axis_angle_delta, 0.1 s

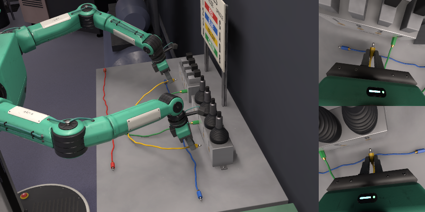R 797 -331 79, 33 0 -94, -4 -100 -1, 15. L 792 172 81, 33 2 -94, 5 -100 0, 15. Base. Camera 599 -1456 1035, 7 83 -56, 99 -13 -8

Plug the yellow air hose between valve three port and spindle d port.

right position: 0.6 -0.1 -0.5; rotation: 0.07 -0.13 0.99 2.5; gripper: 0.0
left position: 0.8 -1.0 -0.6; rotation: -0.06 -0.08 -0.99 2.8; gripper: 0.0
base: 0.0 0.0 0.0
